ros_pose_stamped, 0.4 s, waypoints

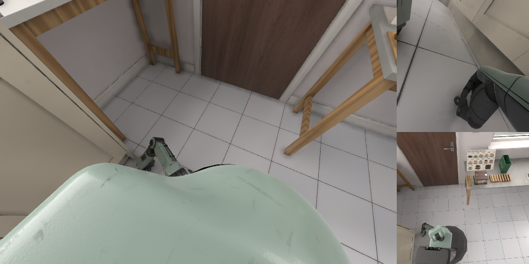R 134 489 14, -3 2 -100, -89 46 4, 0, tips 22 46 128, 25 64 130, 8 53 80, -13 50 70. Base. Head 34 60. Camera 85 38 1012, 42 28 -86, 56 -83 0
pose: {position: {x: 0.1344, y: 0.4888, z: 0.0140}, orientation: {x: 0.521, y: -0.853, z: -0.016, w: 0.010}}
gripper: {position: 0.0000}
thumb: {thumb_x: 0.0223, thumb_y: 0.0465, thumb_z: 0.1282}
index: {index_x: 0.0250, index_y: 0.0639, index_z: 0.1304}
middle: {middle_x: 0.0083, middle_y: 0.0528, middle_z: 0.0796}
ring: {ring_x: -0.0133, ring_y: 0.0501, ring_z: 0.0705}
base: {forward: 0.0000, left: 0.0000, turn_left: 0.000}
head: {pan: 0.600, tilt: 1.042}

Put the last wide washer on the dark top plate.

pose: {position: {x: 0.1335, y: 0.4839, z: 0.0089}, orientation: {x: 0.521, y: -0.853, z: -0.016, w: 0.009}}
gripper: {position: 0.0165}
thumb: {thumb_x: 0.0223, thumb_y: 0.0314, thumb_z: 0.1287}
index: {index_x: 0.0233, index_y: 0.0815, index_z: 0.1304}
middle: {middle_x: 0.0074, middle_y: 0.0524, middle_z: 0.0896}
ring: {ring_x: -0.0133, ring_y: 0.0479, ring_z: 0.0796}
